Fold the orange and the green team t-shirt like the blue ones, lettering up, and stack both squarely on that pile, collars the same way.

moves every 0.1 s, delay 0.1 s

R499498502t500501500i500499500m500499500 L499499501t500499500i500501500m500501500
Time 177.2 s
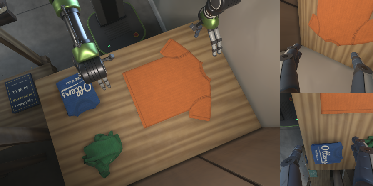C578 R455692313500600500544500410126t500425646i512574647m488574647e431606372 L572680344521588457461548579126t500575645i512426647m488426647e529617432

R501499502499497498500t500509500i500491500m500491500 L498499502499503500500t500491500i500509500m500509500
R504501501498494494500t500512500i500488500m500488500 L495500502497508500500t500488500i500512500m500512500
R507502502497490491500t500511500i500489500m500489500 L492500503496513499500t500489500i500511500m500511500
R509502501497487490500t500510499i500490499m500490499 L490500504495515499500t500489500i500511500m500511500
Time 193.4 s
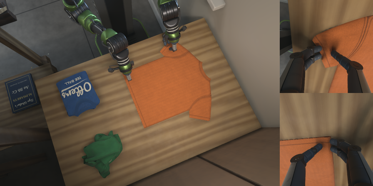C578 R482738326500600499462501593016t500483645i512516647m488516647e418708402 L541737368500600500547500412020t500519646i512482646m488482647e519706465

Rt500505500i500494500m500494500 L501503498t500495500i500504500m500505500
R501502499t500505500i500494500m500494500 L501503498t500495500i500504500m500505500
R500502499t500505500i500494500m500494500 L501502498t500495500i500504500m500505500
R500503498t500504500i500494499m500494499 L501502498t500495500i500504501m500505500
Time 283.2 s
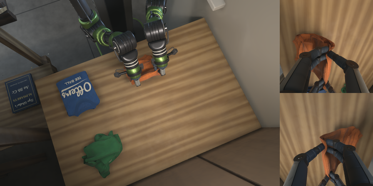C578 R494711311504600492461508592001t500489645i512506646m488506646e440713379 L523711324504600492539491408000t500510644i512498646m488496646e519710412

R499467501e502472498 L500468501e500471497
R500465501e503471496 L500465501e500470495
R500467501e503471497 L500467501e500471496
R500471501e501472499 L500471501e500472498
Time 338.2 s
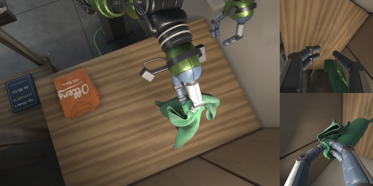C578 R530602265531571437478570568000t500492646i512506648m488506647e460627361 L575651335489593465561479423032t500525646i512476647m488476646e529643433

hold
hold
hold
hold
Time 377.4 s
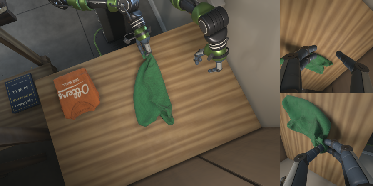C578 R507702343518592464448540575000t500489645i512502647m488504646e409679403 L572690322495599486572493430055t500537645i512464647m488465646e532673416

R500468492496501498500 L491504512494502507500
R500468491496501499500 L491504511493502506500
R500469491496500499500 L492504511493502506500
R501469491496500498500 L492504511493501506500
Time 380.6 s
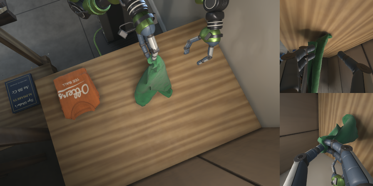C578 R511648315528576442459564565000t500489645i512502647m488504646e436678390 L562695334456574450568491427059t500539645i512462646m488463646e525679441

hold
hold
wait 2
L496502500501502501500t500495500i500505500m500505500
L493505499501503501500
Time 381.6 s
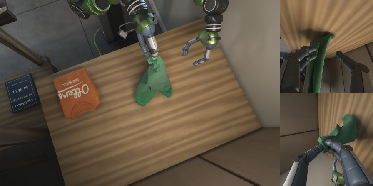C578 R511648315528576442458564565000t500489645i512502647m488504646e436678390 L559698333451575455564495423046t500532645i512468646m488468646e525679440

L487512497503507502500t500490498i500508499m500508499
L486513497503507502500t500504501i500498501m500498501
L486513497503508502500
L485513497503508502500
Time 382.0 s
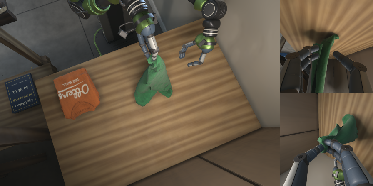C578 R511648315528576442458564565000t500489645i512502647m488504646e436678390 L555703332446575461558499418042t500530645i512471647m488471646e526679438

L485513496503508502500
L485513496503508502500
L486513496503507502500
L486512497503507502500
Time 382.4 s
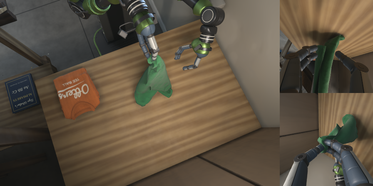C578 R511648315528576442458564565000t500489645i512502647m488504646e436678390 L550707331441575469550503413046t500532645i512469647m488469647e528678435

L487512497503507502500
L488511497503506502500
L489509497503505501500
L490507498503504501500
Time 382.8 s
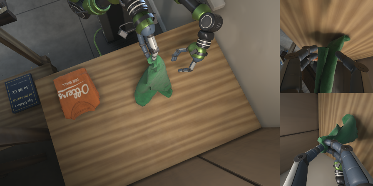C578 R511648315528576442458564565000t500489645i512502647m488504646e436678390 L546711330438574476544507410046t500532645i512469647m488469647e529678433

L492504499
hold
L498500500500501500500
hold
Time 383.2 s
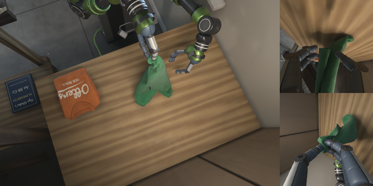C578 R511648315528576442458564565000t500489645i512502647m488504646e436678390 L544712329437574479542509409046t500532645i512469647m488469647e529677432

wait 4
L500500501
hold
hold
hold
L495501500
L491503499499500500500
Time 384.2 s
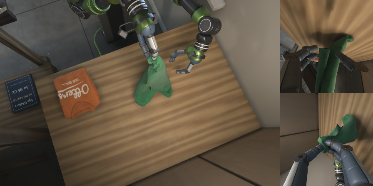C578 R511648315528576442458564565000t500489645i512502647m488504646e436678390 L545712329437574479541509409046t500532645i512469647m488469647e529677432

L487505498
L485505498
L485505497
L484504497
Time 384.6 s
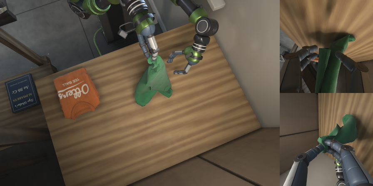C578 R511648315528576442458564565000t500489645i512502647m488504646e436678390 L541714328437574478541508409046t500532645i512469647m488469647e528678433

L484503496499500500500
L483503495
L482502493
L482502493
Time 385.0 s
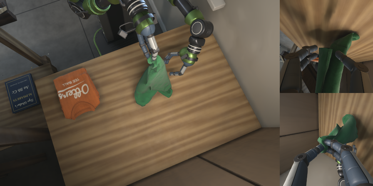C578 R511648315528576442458564565000t500489645i512502647m488504646e436678390 L536715327437574478541508409046t500532645i512469647m488469647e526678433

L482502493
L484502494
L486501495
L490500497
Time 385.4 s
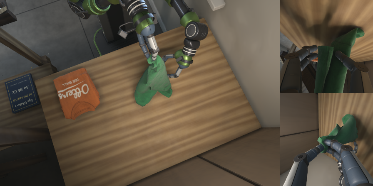C578 R511648315528576442459564565000t500489645i512502647m488504646e436678390 L531716324437574478541508409046t500532645i512469647m488469647e525678433

L494500498
hold
hold
hold
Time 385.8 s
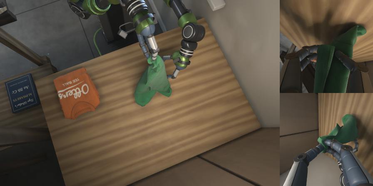C578 R511648315528576442459564565000t500489645i512502647m488504646e436678390 L529717323437574478541508409046t500532645i512469647m488469647e525678433

hold
hold
L499498501
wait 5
Lt500496500i500505500m500504500
Lt500495500i500506500m500505500
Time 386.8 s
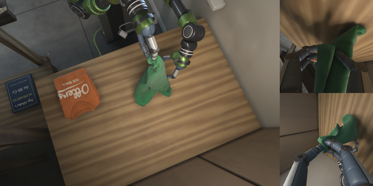C578 R511648315528576442459564565000t500489645i512502647m488504646e436678390 L529716323437574478541508409046t500532645i512469647m488469647e525678433

L499499501t500495500m500505500
Lt500495500i500506500m500505500
Lt500495500i500506500m500505500
Lt500495500i500506500m500505500
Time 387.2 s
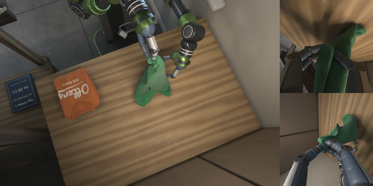C578 R511648315528576442459564565000t500489645i512502647m488504646e436678390 L529716324437574478541508409033t500526645i512476647m488475647e525678433

Lt500495500i500506500m500505500
Lt500495500i500506500m500505500
Lt500495500i500506500m500505500
Lt500495500i500506500m500505500
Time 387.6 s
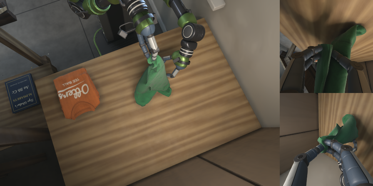C578 R511648315528576442459564565000t500489645i512502647m488504646e436678390 L529716324437574478541508409020t500520645i512483647m488481647e525678433

Lt500495500i500506500m500505500
Lt500495500i500506500m500505500
Lt500495500i500506500m500505500
Lt500495500i500506500m500506500
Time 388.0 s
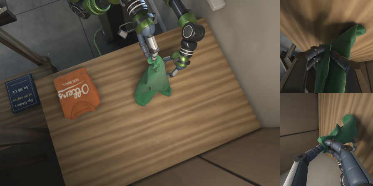C578 R511648315528576442459564565000t500489645i512502647m488503646e436678390 L529716324437574478541508409008t500514645i512490647m488487647e525678433

Lt500495500i500506499m500506500
Lt500495500i500506499m500506500
Lt500495500i500506500m500506500
Lt500494500m500506500
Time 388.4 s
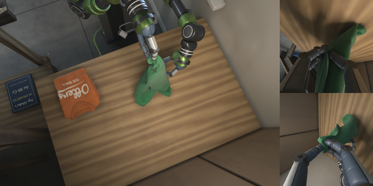C578 R511648315528576442459564565000t500489645i512502647m488503646e436678390 L529716324437574478541508409000t500509646i512495647m488493647e525678433

Lt500498499i500505499m500507499
Lt500488495i500510495m500509496
Lt500479489i500518491m500516492
Lt500473485i500522488m500520489
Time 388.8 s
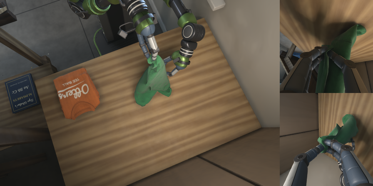C578 R511648315528576442459564565000t500489645i512502647m488503646e436678390 L529716324437574478541508409000t500508647i512496648m488495648e525678433

Lt500474485m500520489
L499500501
hold
L498500501
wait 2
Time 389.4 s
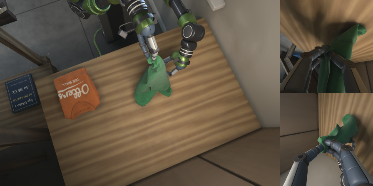C578 R511648315528576442459564565000t500489645i512502647m488504646e436678390 L528716324437574478541508409000t500507646i512496648m488496647e525678433

L499499501
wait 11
R499499500 L502497503500500498500
R499498499 L505494505499499496500
R498497498500501499500 L508491507499498495500
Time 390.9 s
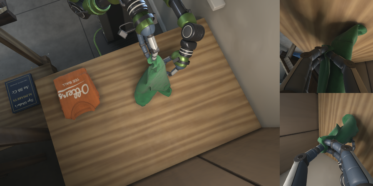C578 R511648315528576442458564565000t500489645i512502647m488503646e436678390 L528716324437575478541507409000t500507646i512496648m488496647e525678433

R498497497 L509490508499498494500
R498497496 L510490508499498493500
R499497495499501499500 L512489508499498493500
R499496495 L513488507498497492500
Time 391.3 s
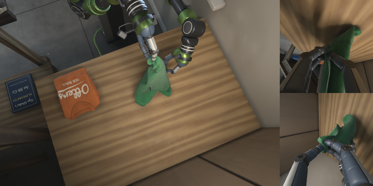C578 R511647313528576442460564565000t500489645i512502647m488503646e436678389 L532713326443578475544503410000t500507646i512496648m488496647e524678436

R500496495499501499500 L514486507498497492500
R500496494500501499500 L514485508498497491500
R500496494 L514484508498497491500
R499496494500501499500 L515483508498497490500
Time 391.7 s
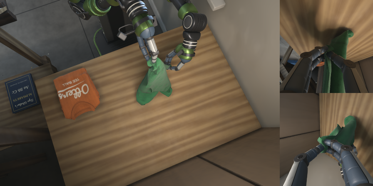C578 R511646311528576441461565565000t500489645i512502647m488503646e438677388 L537709328451583472547497412000t500507646i512496648m488496647e523679439

R499496493500501498500 L516482507498497490500
R500496493 L516480506498497490500
R501495491500502498500 L517479504498496490500
R501494490500502498500 L517477502498496490500
